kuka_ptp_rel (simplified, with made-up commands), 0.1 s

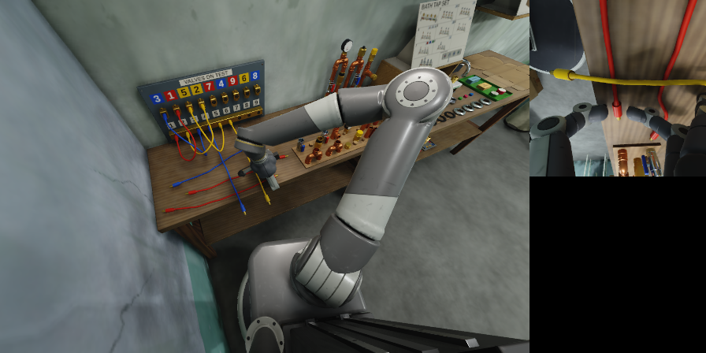R joints 44 50 80 130 -99 88 41, 459 67 11, 12 -28 -95, 97 23 5, 27, tips 0 -27 158, 30 125 157, 0 24 160, -30 125 157. Torso joints 634. Base. Camera 11 149 691, 56 -6 -83, -11 -99 0

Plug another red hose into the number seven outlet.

PTP_REL {A1 -0.42, A2 0.30, A3 -0.64, A4 -0.06, A5 -0.35, A6 -0.24, A7 0.34}
